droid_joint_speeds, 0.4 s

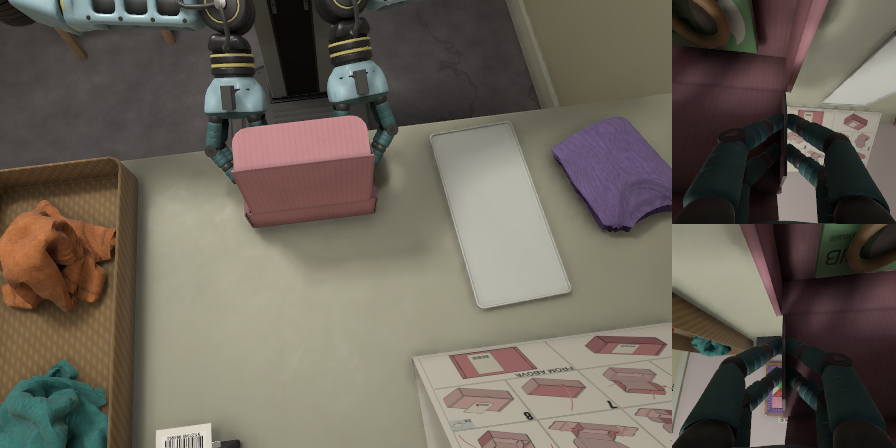R joints 71 34 -90 116 18 -87 2, 545 -87 923, 79 -8 -60, 11 99 1, 0, tips 18 -6 131, 19 6 130, -19 6 131, -19 -6 130. L joints 62 37 -81 118 13 -87 -4, 545 102 923, 79 8 -60, -12 99 -2, 0, tips 19 7 130, 19 -6 131, -19 -8 130, -19 5 130. Torso joints 672. Base. Camera 847 30 1507, -33 2 -94, 12 99 -2

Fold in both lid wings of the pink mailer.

[-0.22, -0.04, -0.39, 0.04, -1.03, -0.17, 0.45, 1.00, 0.000, 0.000, 0.000, 0.000, 0.000, 0.000, 0.000, 0.000, 0.000, 0.000, 0.000, 0.000, -0.22, 0.01, -0.41, 0.04, -1.07, -0.04, 0.49, 1.00, 0.000, 0.000, 0.000, 0.000, 0.000, 0.000, 0.000, 0.000, 0.000, 0.000, 0.000, 0.000, 0.000, 0.000, 0.000, 0.000]
